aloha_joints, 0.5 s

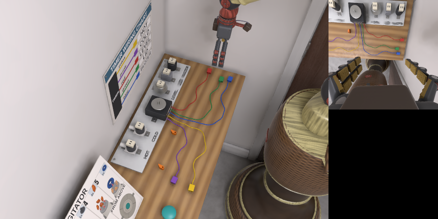R joints 19 -1 23 107 0 51 -19, 474 -154 299, 0 0 -100, 0 -100 0, 132. Torso joints 260. Camera 416 908 1385, 15 -55 -82, -96 -27 0
[0.337, -0.019, 0.408, 1.864, 0.001, 0.887, -0.338, 1.00, 0.260]

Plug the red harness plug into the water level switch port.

[0.338, -0.018, 0.407, 1.860, 0.001, 0.891, -0.338, 1.00, 0.239]
